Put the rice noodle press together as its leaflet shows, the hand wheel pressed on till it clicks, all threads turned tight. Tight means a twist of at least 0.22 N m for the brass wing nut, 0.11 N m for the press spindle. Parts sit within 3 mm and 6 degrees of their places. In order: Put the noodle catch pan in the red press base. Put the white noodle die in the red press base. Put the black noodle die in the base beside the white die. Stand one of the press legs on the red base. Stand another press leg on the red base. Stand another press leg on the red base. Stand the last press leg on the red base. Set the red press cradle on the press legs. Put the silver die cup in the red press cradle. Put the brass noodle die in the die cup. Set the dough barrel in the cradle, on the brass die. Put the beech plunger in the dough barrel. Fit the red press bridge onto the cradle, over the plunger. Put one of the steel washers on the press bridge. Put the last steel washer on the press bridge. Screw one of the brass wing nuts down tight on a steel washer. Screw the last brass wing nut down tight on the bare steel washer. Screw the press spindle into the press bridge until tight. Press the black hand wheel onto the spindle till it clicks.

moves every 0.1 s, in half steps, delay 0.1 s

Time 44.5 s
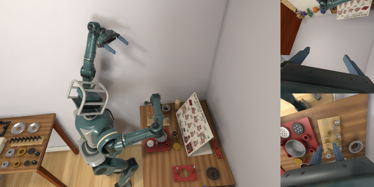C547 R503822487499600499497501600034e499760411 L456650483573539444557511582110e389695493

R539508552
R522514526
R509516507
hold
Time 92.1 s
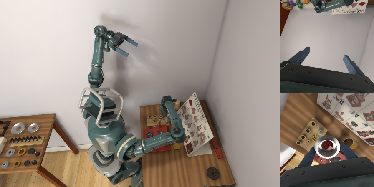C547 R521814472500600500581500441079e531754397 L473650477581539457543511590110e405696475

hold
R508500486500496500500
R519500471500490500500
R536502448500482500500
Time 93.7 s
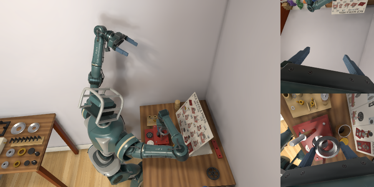C547 R511818443501600500600499498079e532757371 L473650477581539457542511590110e405696475

R485518499
hold
hold
R500498500
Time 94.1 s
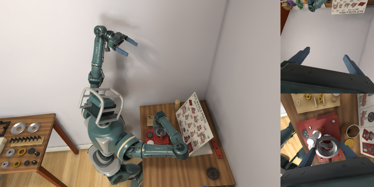C547 R506822442500600500600500503079e532758372 L473650477581539457542511590110e405696476

hold
R498500501
R497506503
R497512503
R499514503
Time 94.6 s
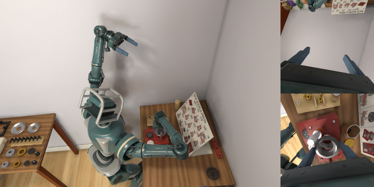C547 R506822443500600500600500503079e532758373 L473650477581539457542511590110e405696476

R501514502
R500514500
R500516500
R500518500
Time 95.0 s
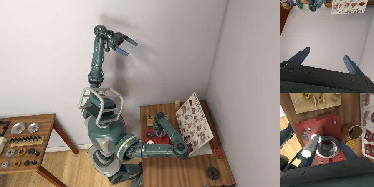C547 R506825443500600500600500503079e532760373 L473650477581539457542511590110e405696476

R500516500
R498510501
hold
hold
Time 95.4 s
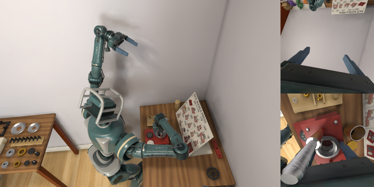C547 R506829443500600500600500503079e533761374 L473650477581539457542511590110e405696476

hold
R500500500500500500511
hold
hold
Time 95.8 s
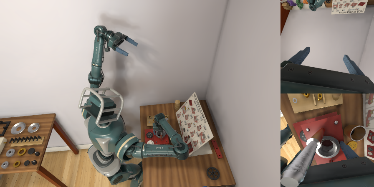C547 R506829443500600500600500503082e533761374 L473650477581539457542511590110e405696476

hold
R499492498
R499476498
R504450500500494500500
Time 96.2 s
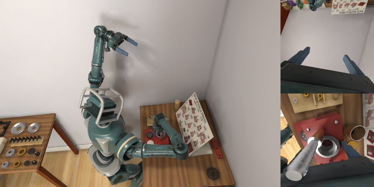C547 R506828443500600500600500503090e533761374 L473650477581539457542511590110e405696476

R507426502500484500500
R527428505500476500482
R559456510500472500500e495484493
R585484511498470501500e498494490
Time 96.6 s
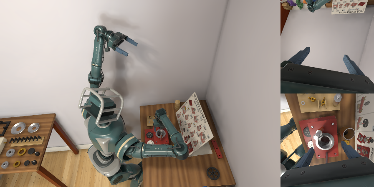C547 R510814444500600501599500516084e532757372 L473650477581539457542511590110e405696476

R594496501498468501500
R587500476499466498500
R571500446501466497500
R552508427502466499500
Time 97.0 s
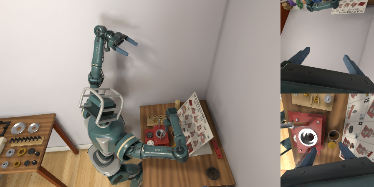C547 R528813441500600500592500539072e531757368 L473650477582539457542511590110e405695475

R537524422500466500500
R526548437499466498500
R515574460499466498500
R506586483498470501500
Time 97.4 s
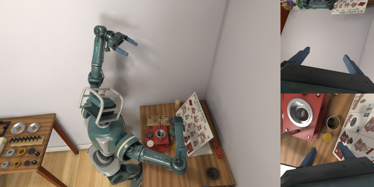C547 R536820427500600501580499560072e527762353 L473650477581539457542511590110e405696475

R502586495498474501500
R500570500500480500500e503512507
R500546500
R501524502
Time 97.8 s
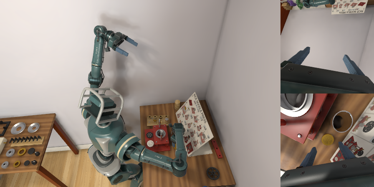C547 R536837425499600500568501573072e527767352 L473650477581539457542511590110e405696475

hold
hold
hold
hold
R500514500
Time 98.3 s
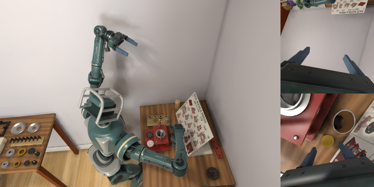C547 R536839426500600500568500573072e527767353 L473650477581539457542511590110e405696475

R500532500
R501548502
R501554502
R499546503
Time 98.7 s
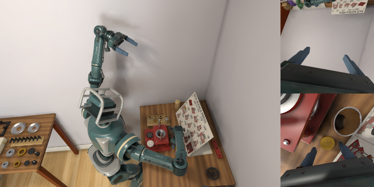C547 R536846426500600500569500573072e528769354 L473650477581539457542511590110e405696475

R500532500
R500518500
R500508500
hold
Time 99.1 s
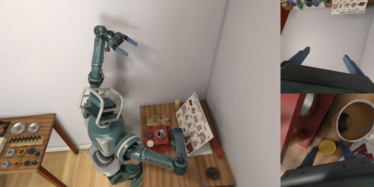C547 R536852426500600500569500573072e528771356 L473650477581539457542511590110e405696475

hold
R500500500500500500460
R500500500500500500460
R500500500500500500460
R500500500500500500460
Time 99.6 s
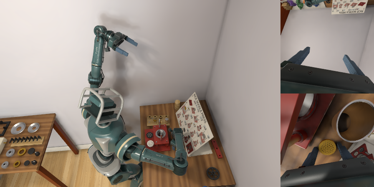C547 R536852426500600500569500573059e528771356 L473650477581539457542511590110e405696475

R500500500500500500490
R500500500500500500490
R500498500500500500490
R500484500
R500464500
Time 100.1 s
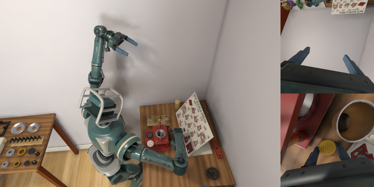C547 R536852426500600500569500573055e528771356 L473650477581539457542511590110e405696475

R493436505500506500500
R486414507500512500500e495472493
R482402509499518498500e497468493
R478402510500520500500e497470499
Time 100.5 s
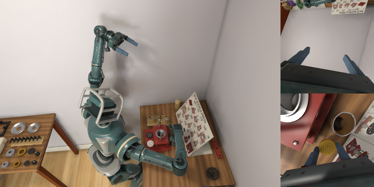C547 R534838427500600500573500569055e527768354 L473650477581539457542511590110e405696475

R475404514500522500500
R475404514500522500500
R471406515500522500500
R465414520500522500500
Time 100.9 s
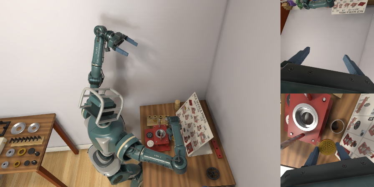C547 R529817430500600500583499556055e527762354 L473650477581539457542511590110e405696475

R445446531498522501500
R426482543498522501500e514474555
R419512545500522500500e514480559
R426532543503522501500e513494557
